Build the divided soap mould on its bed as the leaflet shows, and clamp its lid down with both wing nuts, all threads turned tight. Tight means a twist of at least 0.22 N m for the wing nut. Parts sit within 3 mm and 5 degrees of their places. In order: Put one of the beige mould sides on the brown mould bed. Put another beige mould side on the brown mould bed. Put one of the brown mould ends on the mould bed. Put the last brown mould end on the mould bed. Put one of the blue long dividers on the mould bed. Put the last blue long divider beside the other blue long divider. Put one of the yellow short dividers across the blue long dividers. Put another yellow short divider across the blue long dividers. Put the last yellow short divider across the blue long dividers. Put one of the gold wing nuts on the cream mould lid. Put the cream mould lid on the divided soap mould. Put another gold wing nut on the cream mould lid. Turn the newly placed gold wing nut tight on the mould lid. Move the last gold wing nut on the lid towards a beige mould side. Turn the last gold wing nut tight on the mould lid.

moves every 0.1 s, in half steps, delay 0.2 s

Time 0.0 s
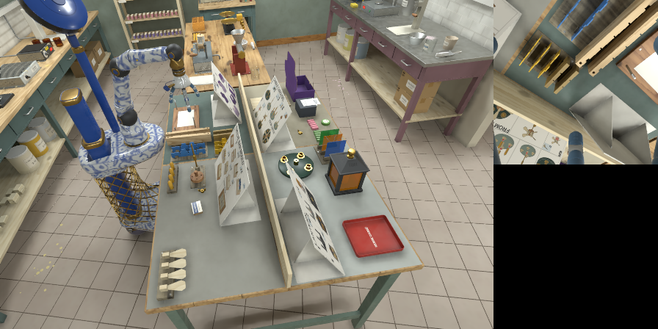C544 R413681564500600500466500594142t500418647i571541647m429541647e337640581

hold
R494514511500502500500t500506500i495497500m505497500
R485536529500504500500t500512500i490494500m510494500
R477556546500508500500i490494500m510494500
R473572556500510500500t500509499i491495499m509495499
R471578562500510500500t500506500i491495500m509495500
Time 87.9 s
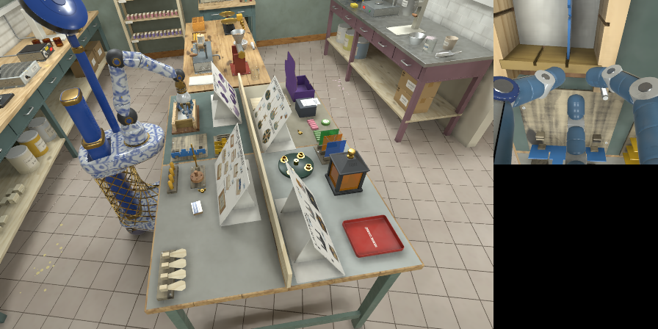C544 R393739622499600500593501464024t500480647i517510646m483510647e327637599

R520510400499544498500
R522510400499546498500
R524510399497546499500
R522512400497544499500
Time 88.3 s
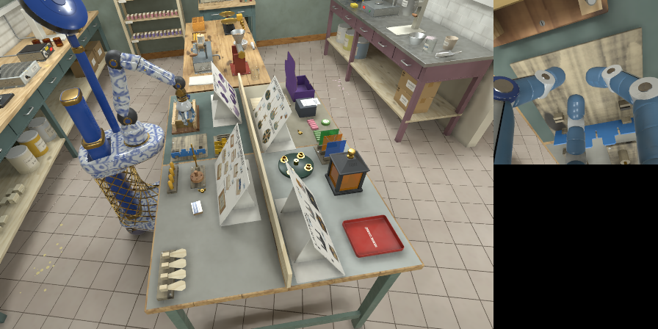C544 R397740600499600500576501434024t500480647i517510646m483510647e328637596

R520512400499544498500
R520512400499546498500
R521512402499544498500
R520512405497542499500
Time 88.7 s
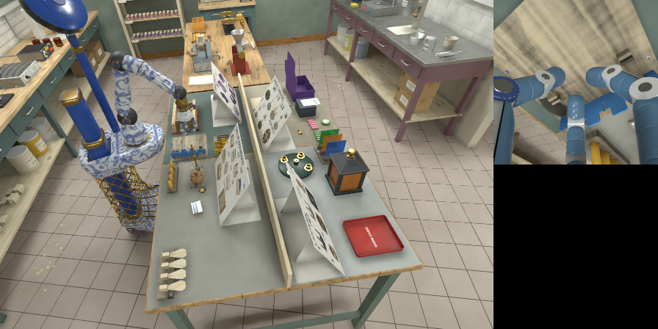C544 R402742578499600500549500413024t500480647i517510646m483510647e334639594

R516518420497536499500
R511522444499526498500
R506516471499514498500
hold
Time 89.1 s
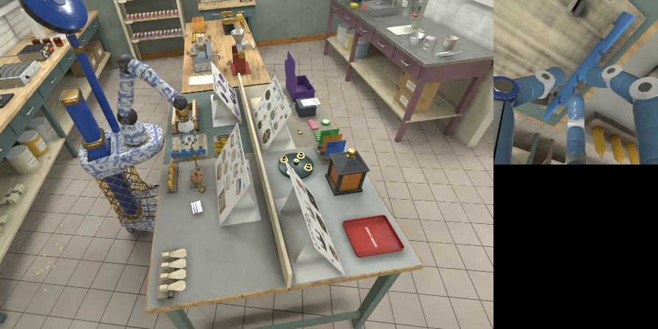C544 R406745559500600500520500402024t500480647i517510646m483510647e344642591

R500500500
hold
R500502500
R500512500
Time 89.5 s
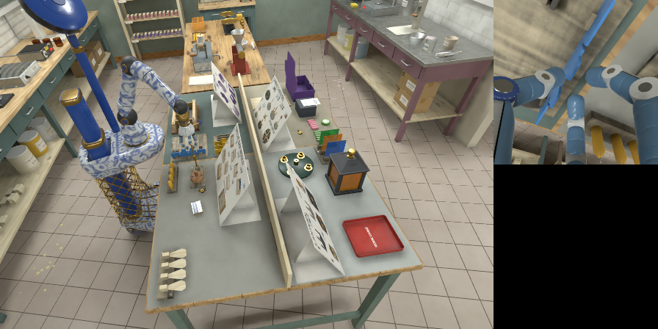C544 R407747555500600500513500401024t500480647i517510646m483510647e347643590

R500526500t500503500i499499500m502499500
R501532502t500505500i496498500m504497500
R500528500t500505500m504497500
R500516500t500505500i496498500m504497500
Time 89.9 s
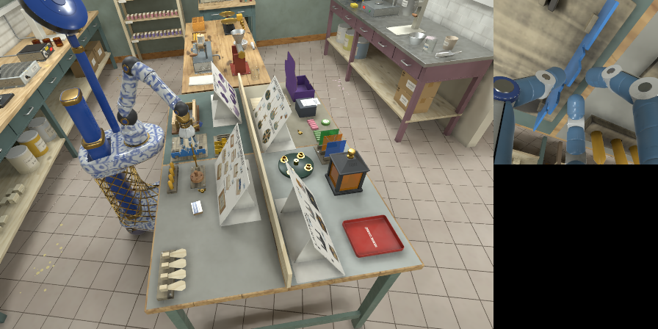C544 R407751555500600500514500401022t500481647i517510646m483510647e348644590

R500506500t500505500i496498500m505497500
Rt500505500i496497500m505497500
Rt500505500i496497500m505497500
Ri496497500m505497500
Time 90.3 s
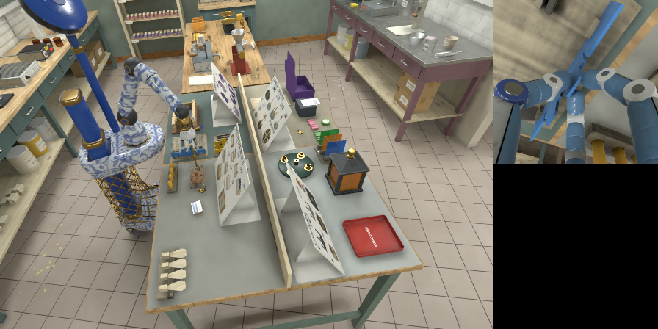C544 R407754555500600500514500401010t500488647i512507647m488506647e351645590

Rt500500499i495497500m500500499
Ri495497499
Rt500502499m502498499
Rt500508497i494496496m509494496
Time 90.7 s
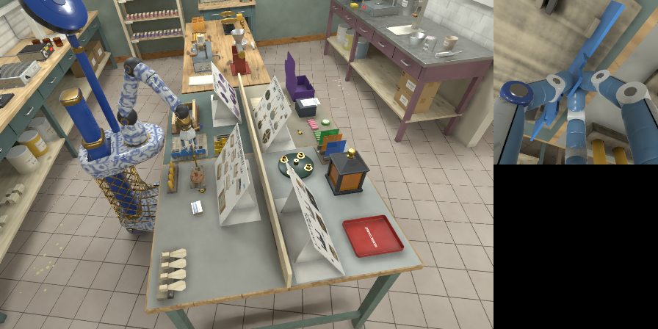C544 R407754555500600500514500401005t500489647i508505648m491506647e351645590

Rt500513494i489493492m515491492
Rt500516492i485490489m517489489
Ri485490489
R500498500
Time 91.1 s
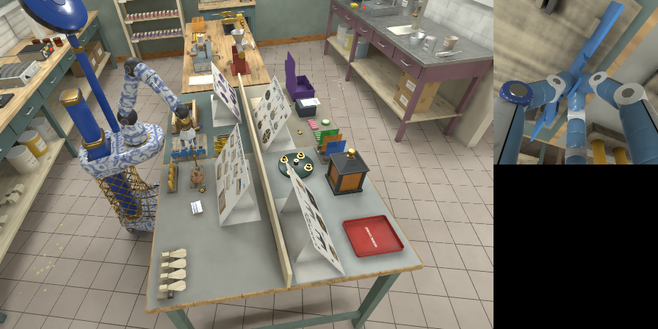C544 R407754555500600500514500401001t500490647i506504646m494504646e351645590

R500486500
R499470503500498500500
R484462527500486500500
R466462555500472500500
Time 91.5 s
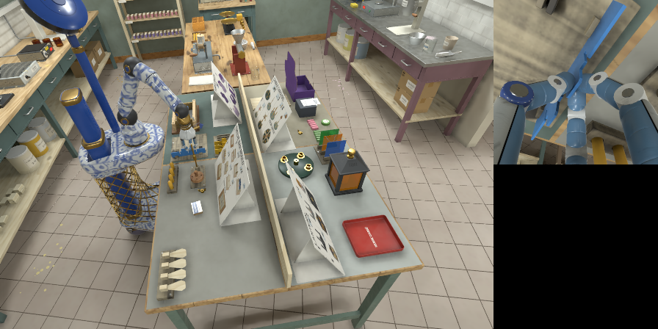C544 R407752555500600500514500401000t500491647i506504646m494504646e350644590

R454462577500462500500
R451464584500458500500
R449466590501456502500
R450468592501456502500
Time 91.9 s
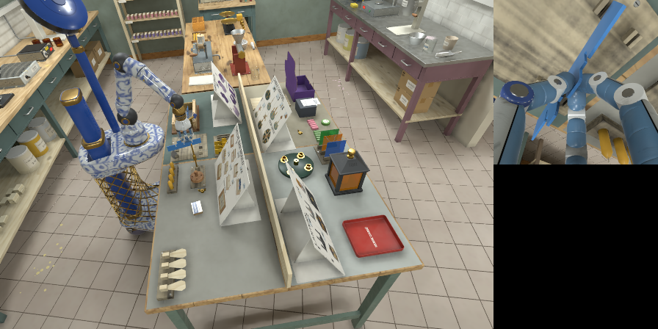C544 R400744568501600500535499406000t500491647i506504646m494504646e337639592

R453472593501456502500
R456474595501454502500
R460476598501454502500
R463480601502454504500
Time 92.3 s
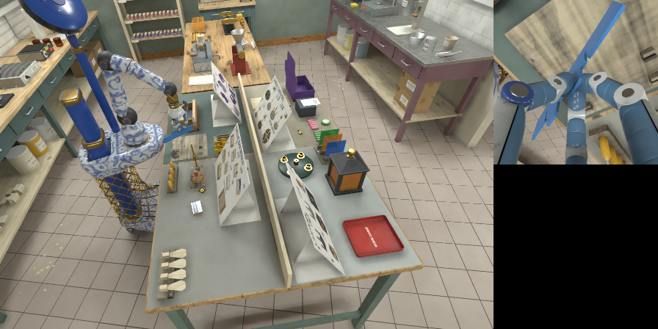C544 R389738587502600499564498423000t500491647i506504646m494504646e319636592

R468484603502452504500
R474486605503452501500
R479492607503452501500
R484496609503452501500
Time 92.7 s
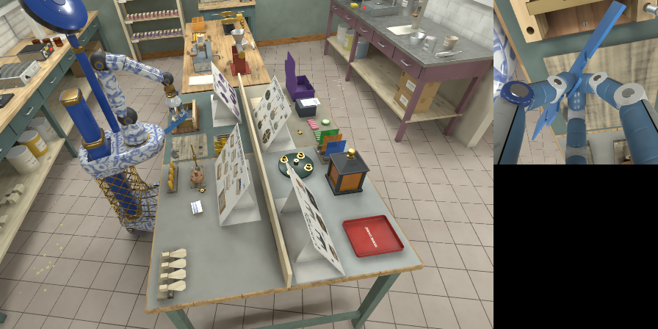C544 R381734609501600499586499450000t500491647i506504646m494504646e311636590

R489500609503454501500
R492502607503456501500
R494504602503458501500
R495508595503460501500
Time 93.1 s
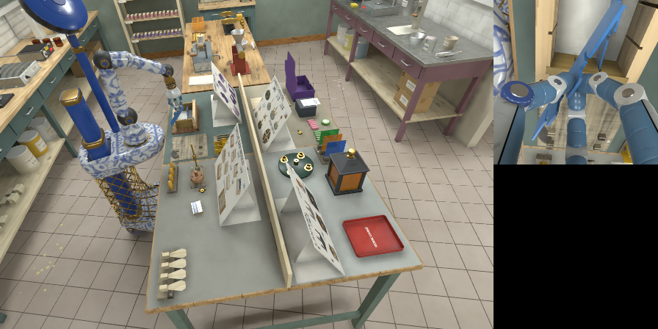C544 R378733631501600499598499482000t500491647i506504646m494504646e314636593

R495512579503466501500
R496516563503474501500
R497512537503484501500
hold
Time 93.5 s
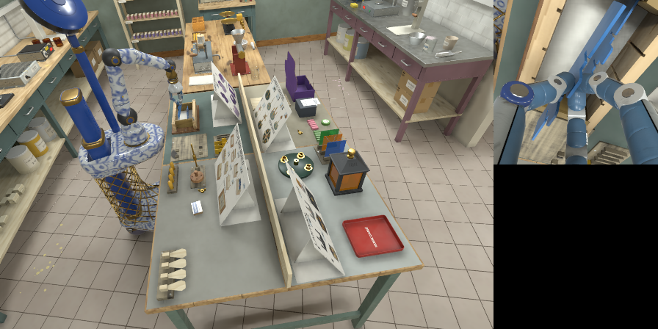C544 R377735650501600500600499509000t500491647i506504646m494504646e322637600

hold
hold
R500502500501502502500
R500504500500502504500
